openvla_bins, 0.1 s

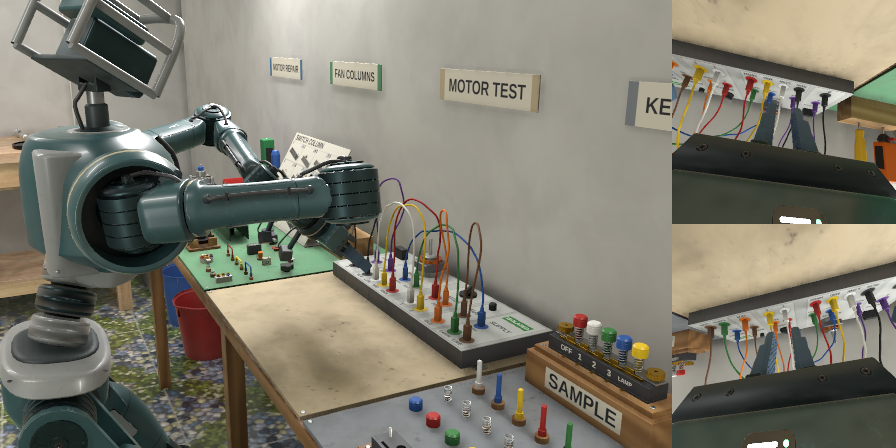R 50 77 1359, 65 60 47, -41 -24 88, 22. L -15 40 1499, 66 60 46, -39 -24 89, 22. Base. Camera 572, -1 -96 -26

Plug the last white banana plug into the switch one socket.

123 124 125 128 128 128 50 123 124 126 128 128 128 50 128 128 128
